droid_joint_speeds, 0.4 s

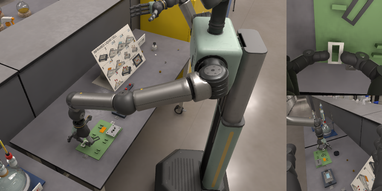R joints -14 44 69 134 -72 35 171, 401 -340 495, 66 74 -7, 74 -67 -5, 126, tips 0 -75 145, 23 74 147, 0 74 147, -23 74 147. L joints 78 16 -103 42 -71 4 96, 658 209 27, 0 0 -100, -92 39 0, 15, tips 0 19 129, 23 -85 142, 0 -14 130, -23 -84 142. Torso joints 794. Base. Camera 284 1030 1146, 6 -74 -67, -100 -8 0

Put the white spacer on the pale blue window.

[0.00, 0.00, 0.00, 0.00, 0.00, 0.00, 0.00, 0.00, 0.000, 0.000, 0.000, 0.000, 0.000, 0.000, 0.000, 0.000, 0.000, 0.000, 0.000, 0.000, 0.06, 0.07, 0.06, 0.17, -0.07, -0.06, 0.08, 1.00, 0.000, 0.000, 0.000, 0.000, 0.000, 0.000, 0.000, 0.000, 0.000, 0.000, 0.000, 0.000, 0.000, 0.000, 0.000, 0.000]
